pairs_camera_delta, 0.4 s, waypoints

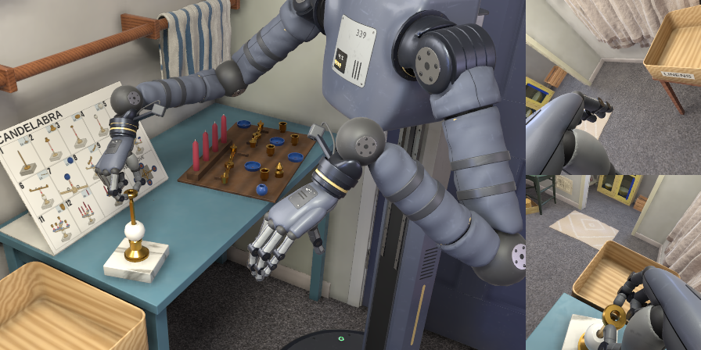R -296 50 1294, 25 90 35, -44 43 -79, 14, tips 17 26 107, 18 66 108, 6 45 65, -10 42 57, -22 42 52. L 39 131 927, -2 87 49, 92 -18 36, 96, tips 15 12 123, 21 -106 124, 4 -106 125, -13 -107 122, -28 -104 102. Base. Camera 882, 3 -87 -49

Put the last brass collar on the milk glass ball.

R: position x=-2 y=+39 z=+22 rotation rx=+0.0 ry=+0.0 rz=+0.1 grip=-14 thumb thumb_x=+0 thumb_y=+3 thumb_z=-2 index index_x=+1 index_y=-5 index_z=-2 middle middle_x=+0 middle_y=+0 middle_z=+0 ring ring_x=+0 ring_y=+0 ring_z=+0 little little_x=+1 little_y=-1 little_z=+1 | L: position x=+0 y=+0 z=+0
